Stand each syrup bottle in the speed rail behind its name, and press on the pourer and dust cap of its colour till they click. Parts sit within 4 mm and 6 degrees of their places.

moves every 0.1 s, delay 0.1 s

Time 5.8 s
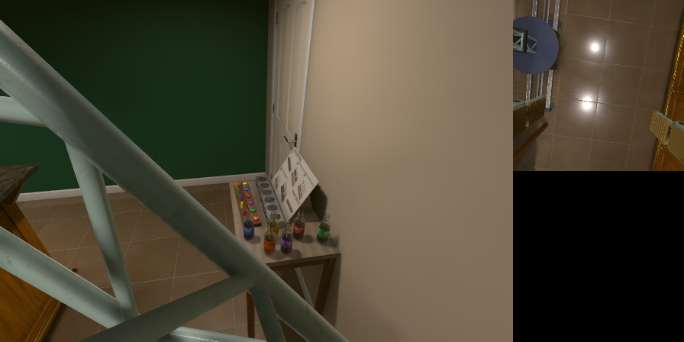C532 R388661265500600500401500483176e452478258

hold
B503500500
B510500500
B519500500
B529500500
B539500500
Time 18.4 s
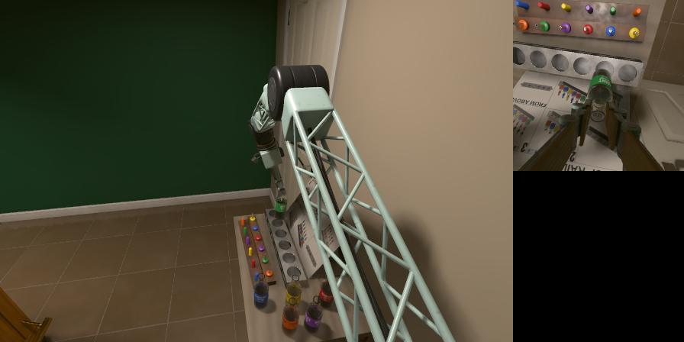C532 R529675494530596499484506599025e523536391

R489507542505500508500
R493505530505500506500
R497501516
hold
hold
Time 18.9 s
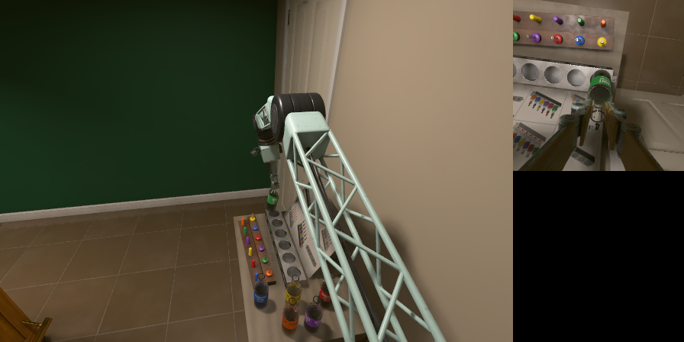C532 R523678510519598502485501599025e525553399

hold
hold
hold
hold
R501499500
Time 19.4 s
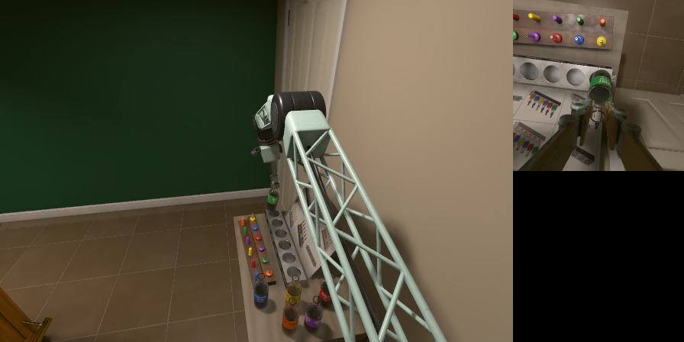C532 R524678510520598503484500599025e525552399

hold
hold
R500499500
hold
R497499498501500498500
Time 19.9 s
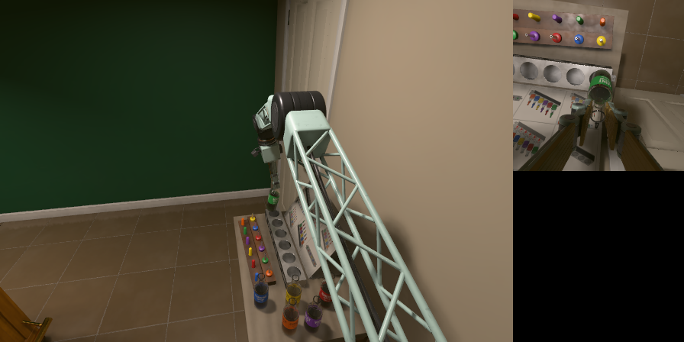C532 R524678510520598503484500599025e525552399

R493499495503500496500
R491503494504500495500
R494510495502500496500
R498517498
R499520500
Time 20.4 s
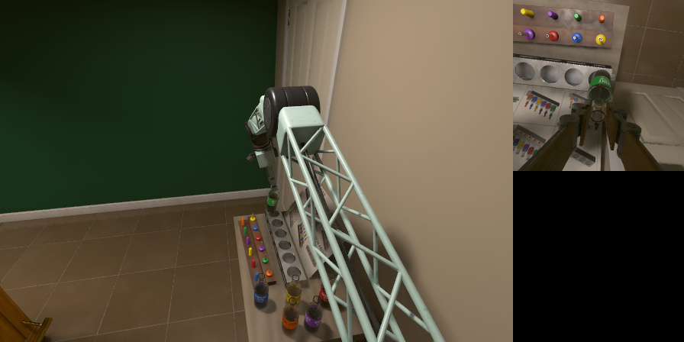C532 R521681508526596508484496599025e521548397

R499522500
R499525500
R499532498
R499537498
R500536499
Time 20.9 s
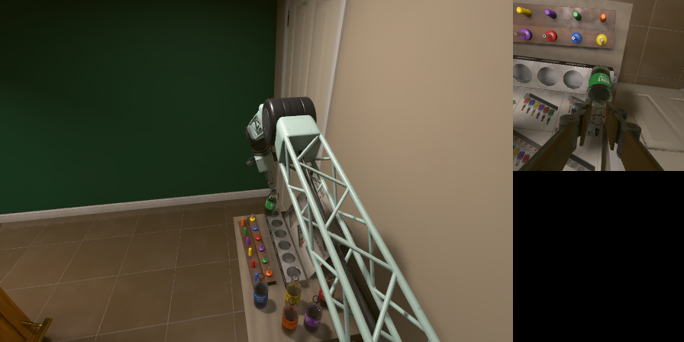C532 R521689509526596507484497599026e520556400

R499500500499500500500
hold
R500500501500500501500
hold
hold
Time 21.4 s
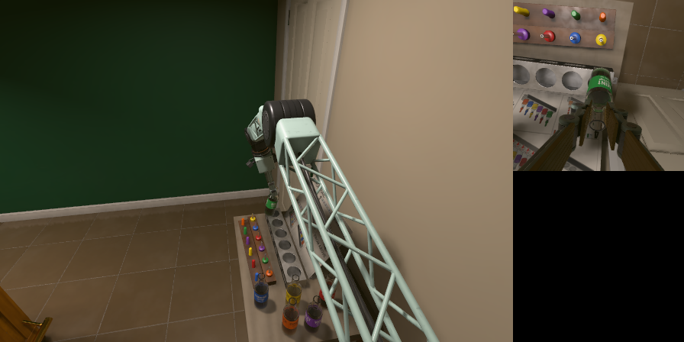C532 R521689509526596506484498599026e520557400

R499494500
R499488499501500498500
R499487498501500493500
R499493498501500489500
R499498499501500487500
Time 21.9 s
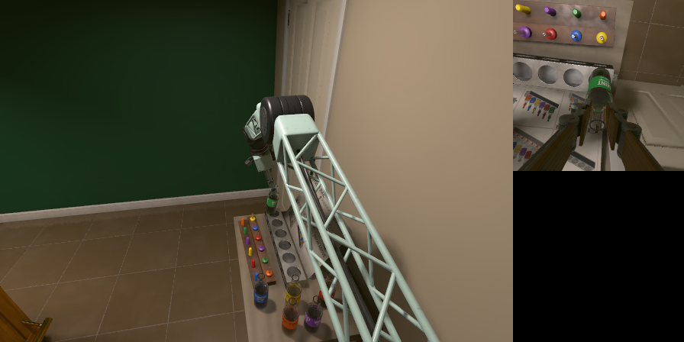C532 R521686508531595507484497599026e518554398

R500497499501500488500
R500497500501500493500
hold
hold
hold
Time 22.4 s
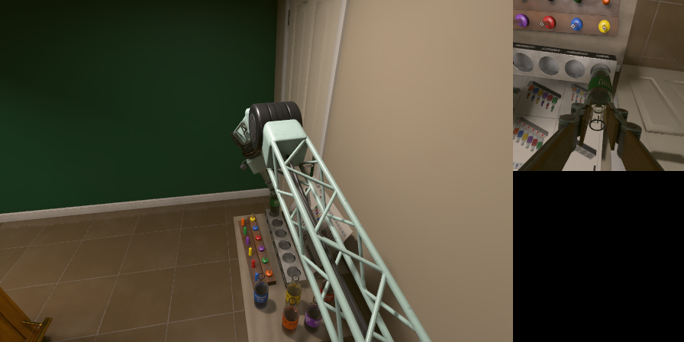C532 R521685508543590508484498599026e511558398

hold
hold
R499506499499500501500
R500513499
R501519500499500501500
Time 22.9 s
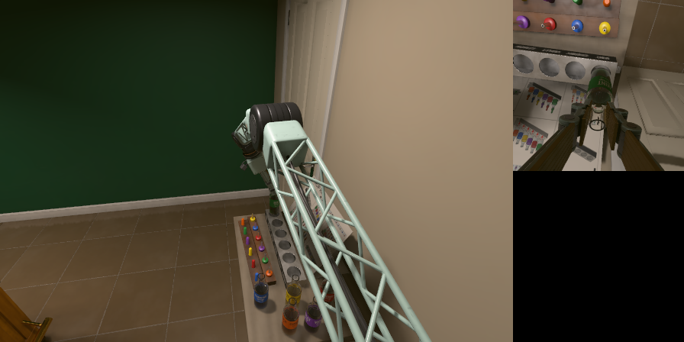C532 R521687508542591507484499599026e512559398

R500520500
R500522501501500500500
R500522500
R500518499
R500511500
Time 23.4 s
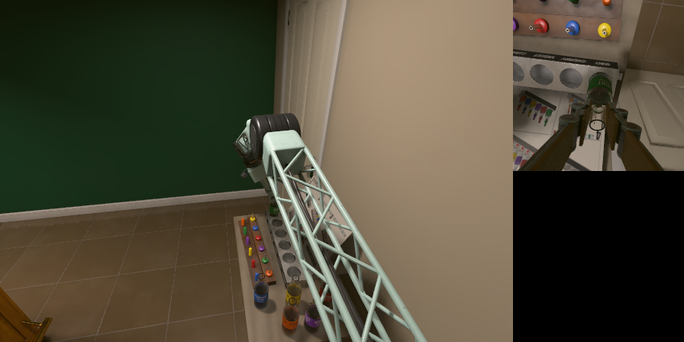C532 R521700508542591507484499599026e512567400

R499504500
hold
hold
hold
hold
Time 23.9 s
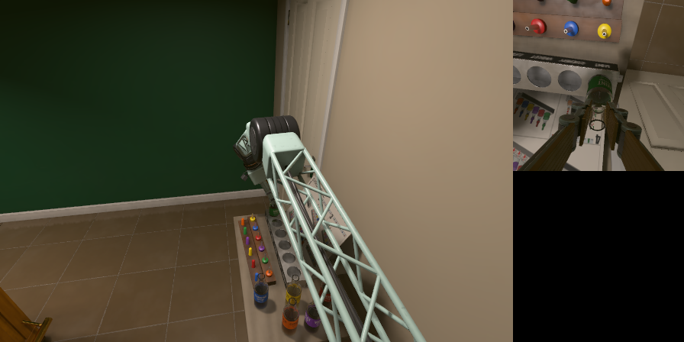C532 R521701508541591508484499599026e511569401

R500500500499500500524
hold
R501499500500500500500
hold
R500500500
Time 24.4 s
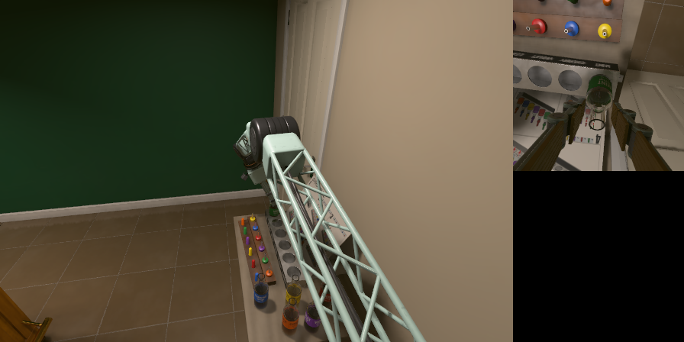C532 R521701508541591507484499599050e512569401

hold
hold
hold
R497487498500500501500
R494473494500500503500
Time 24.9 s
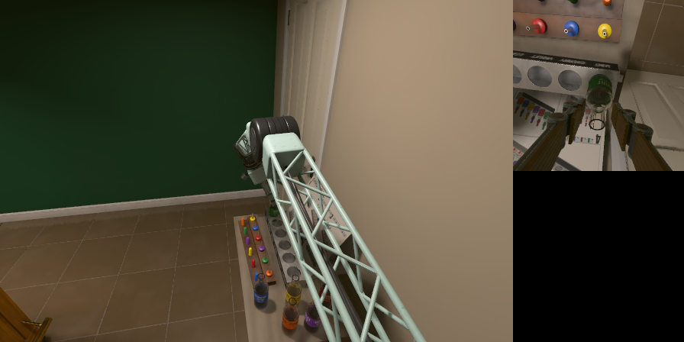C532 R521701508541591507484500599050e512569401

R494460485499500505500
R498459475498500506500
R505468465498500506500
R513478455498501506500
R519491451497501506500
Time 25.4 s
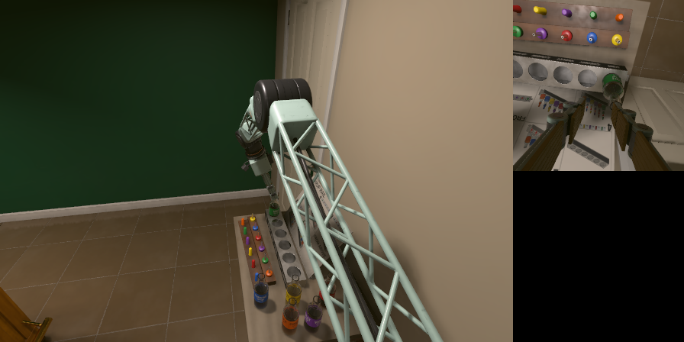C532 R520684498535593508483498599050e515544393

R522498450497501506500
R522502450496501506500
R523503450496501505500
R523503451496501505500
R523503450496501505500
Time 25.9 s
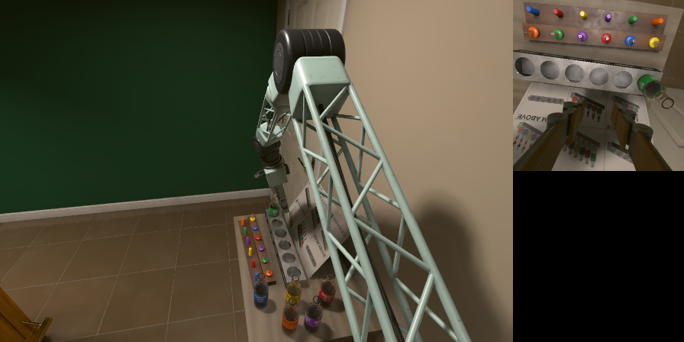C532 R532682469525597507483497598050e525519382

R524502450496501505500
R523503450497500505500
R523503450497500504500
R523503450496501504500
R523503451496501505500
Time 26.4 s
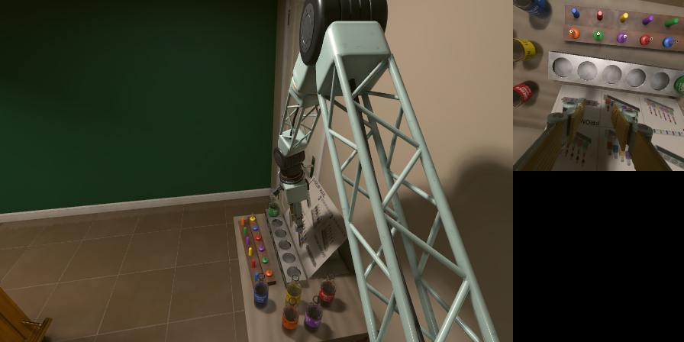C532 R544684442517598506483497598050e536504373

R523503451497500505500
R524503450497500504500
R523503450497501504500
R523503451497501505500
R523503450497500505500
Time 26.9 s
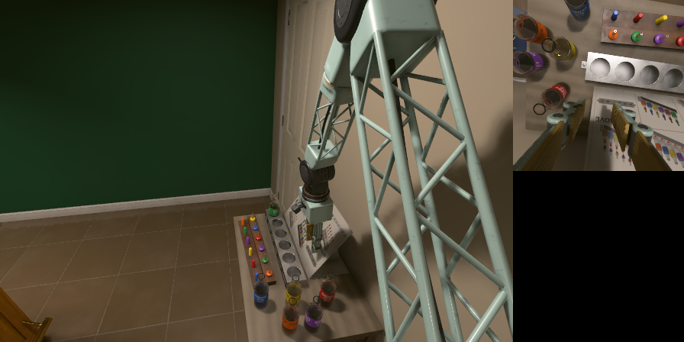C532 R557685415508600504483497599050e549494365

R523503451497500504500
R522503453496500504500
R518503462497500503500
R512502473497500502500
R506501486
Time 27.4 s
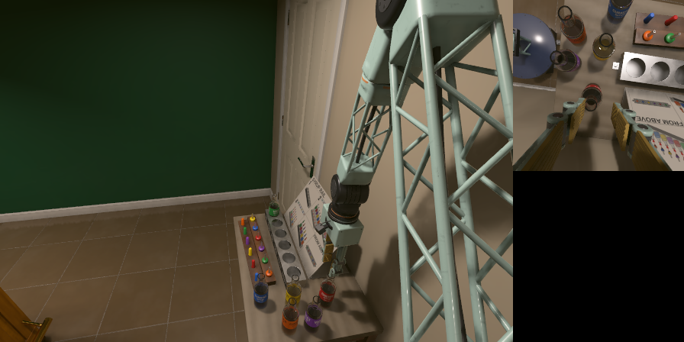C532 R568687391501600502483498598050e562489359

hold
hold
R499500501499500500500
hold
hold
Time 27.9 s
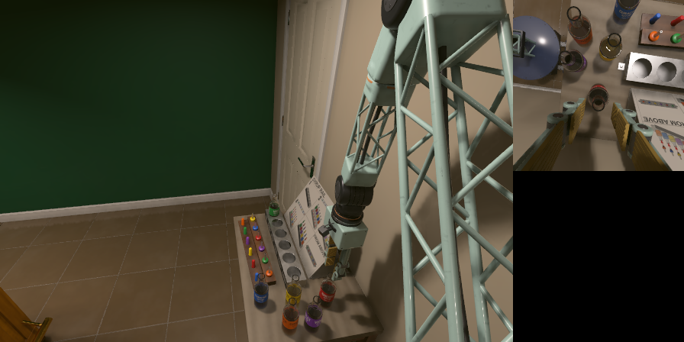C532 R569687389500600501483500599050e564488358

hold
hold
R500511500
R500521500
R500525500
R500522500
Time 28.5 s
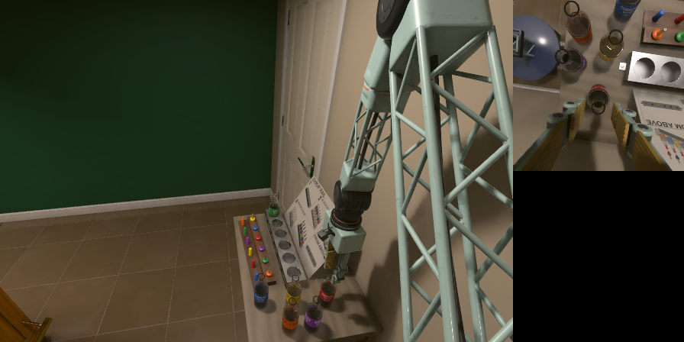C532 R569693389500600500483500599050e565492362

R500516499
R500510500501500500460
R500504500500500500460
R500502500500500500460
R500502500500500500460
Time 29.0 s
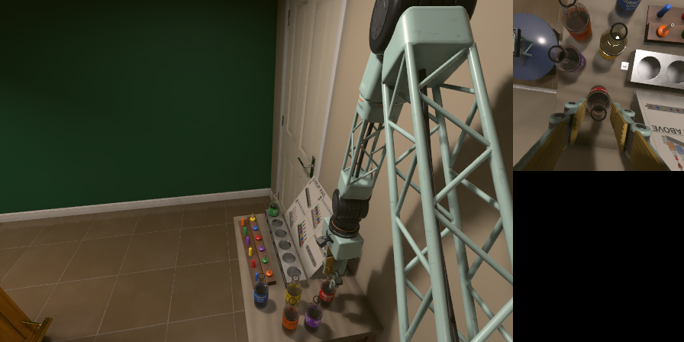C532 R569699390500600500483500599040e566498368

R500501499500500500467
R500500500
hold
hold
hold
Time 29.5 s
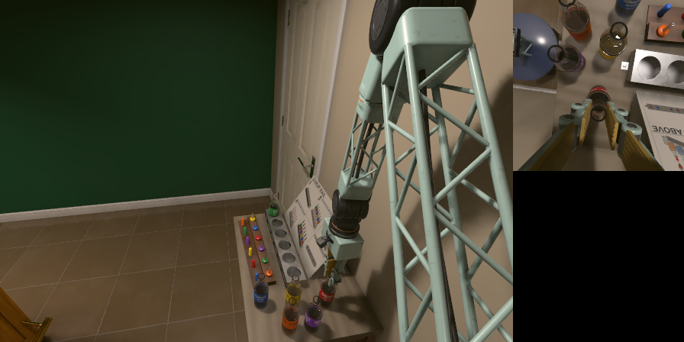C532 R569699389500600500483500599026e566499368

R500487500
R499473501
R497460506
R494455515
R489460527
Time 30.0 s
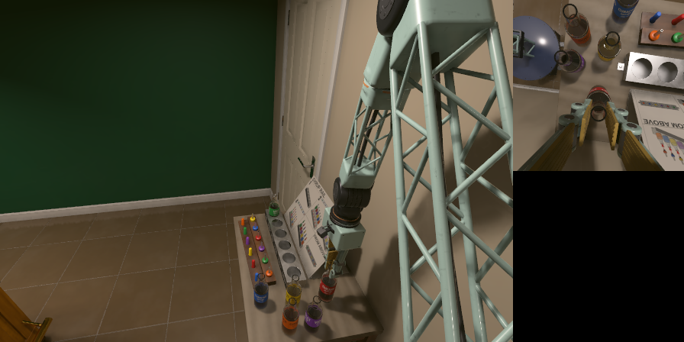C532 R568687391500600500483500599026e564491361

R485471538501500500500
R482486545
R481496547
R481501549
R480503549
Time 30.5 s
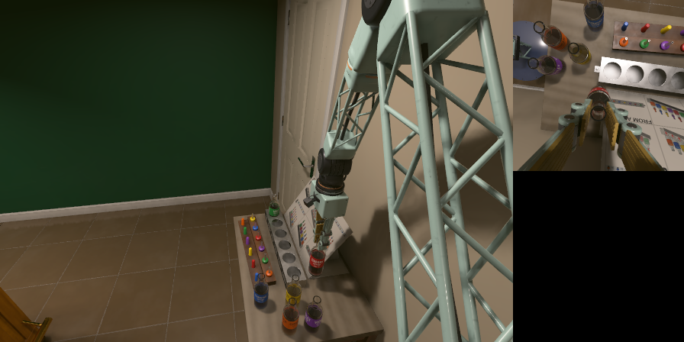C532 R559677413501600498483502599026e556487358

R480503548
R480503548
R481503548
R481503548
R480503549
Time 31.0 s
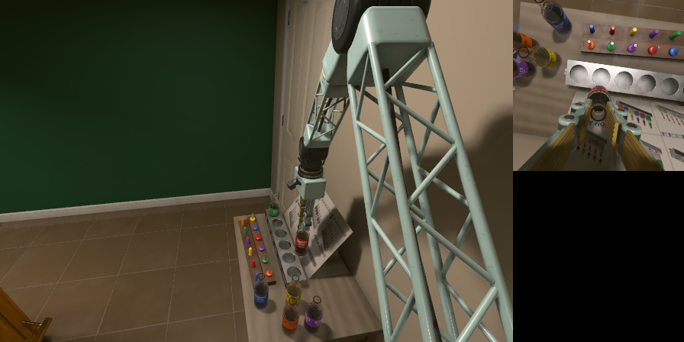C532 R548679439501600498483502599026e549498369

R480503549
R481504548
R481504548
R481503548
R481503548
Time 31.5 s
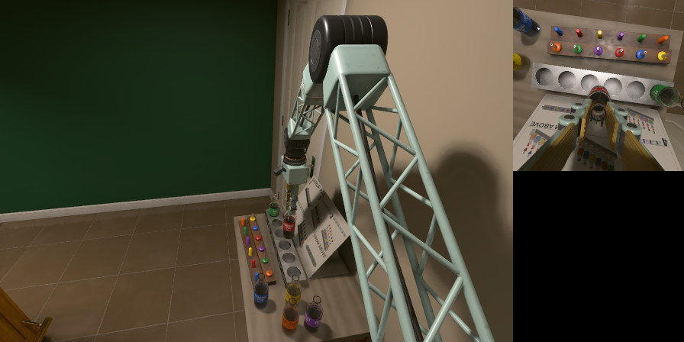C532 R537680465501600497483503598026e543513380

R481504548
R481504546
R485503537
R490502526
R496500513
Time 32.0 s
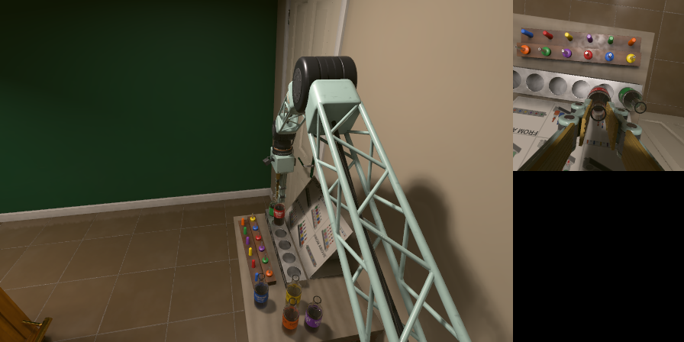C532 R528682486501600497483503598026e537531391

R499499504
hold
hold
R500507499498500500500
R500514500497500500500
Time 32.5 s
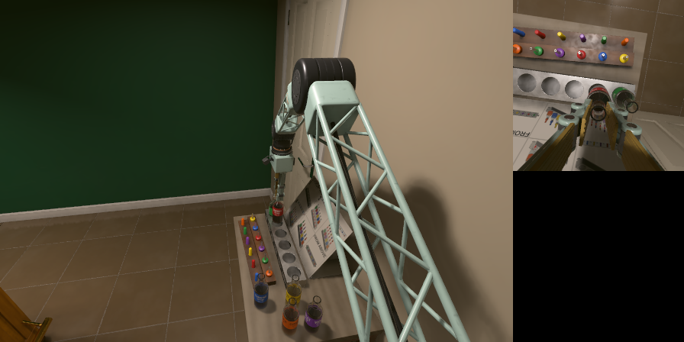C532 R527683490500600500483500599026e536532392

R500519501
R500520500
R500522500
R500521500
R500517500
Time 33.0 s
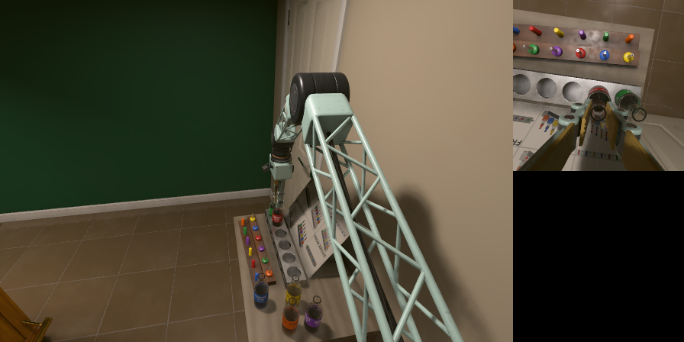C532 R527693490500600498483502599026e536540395

R500511499
R500504499
R500500500
hold
hold
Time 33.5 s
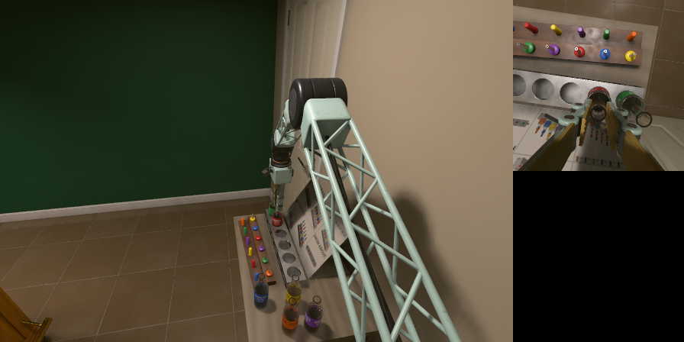C532 R527698490500600498483502599026e536544397

hold
R500501500500500500523
R500500500
hold
hold
